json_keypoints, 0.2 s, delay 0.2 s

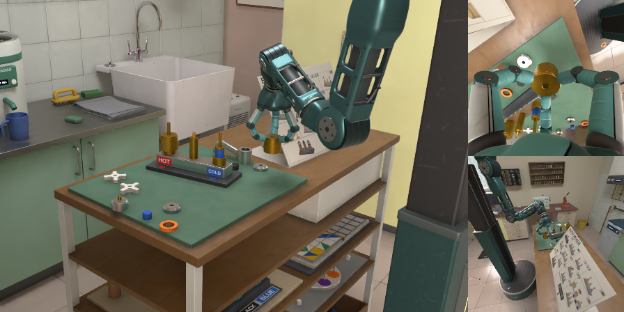R 421 -125 120, 0 -1 -100, -57 82 -1, 41, tips 0 -29 137, 24 14 135, -25 14 136. Base. Camera -417 900 568, 65 -68 -35, -71 -70 4
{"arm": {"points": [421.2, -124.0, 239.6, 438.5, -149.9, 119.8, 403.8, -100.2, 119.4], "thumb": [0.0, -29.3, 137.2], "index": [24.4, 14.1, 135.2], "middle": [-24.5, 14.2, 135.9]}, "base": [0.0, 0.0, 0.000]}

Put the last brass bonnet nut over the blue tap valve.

{"arm": {"points": [471.1, -60.8, 296.5, 487.4, -75.9, 176.4, 453.1, -45.4, 176.7], "thumb": [0.0, -17.5, 131.4], "index": [8.1, 4.5, 124.9], "middle": [-6.6, 3.8, 124.4]}}
